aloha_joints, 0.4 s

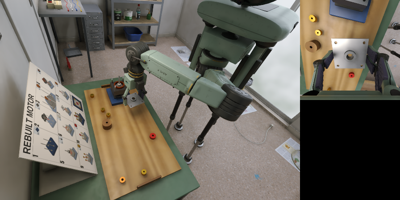R joints -38 106 77 119 70 92 17, 591 -168 118, 0 0 -100, -98 17 0, 79. Torso joints 570. Base. Camera 975 207 646, -58 -42 -69, -68 72 14
[-0.667, 1.852, 1.352, 2.085, 1.220, 1.611, 0.289, 0.66, 0.570, 0.000, 0.000, 0.000]

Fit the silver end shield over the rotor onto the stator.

[-0.467, 1.945, 1.291, 1.936, 1.119, 1.682, 0.303, 0.59, 0.570, 0.000, 0.000, 0.000]
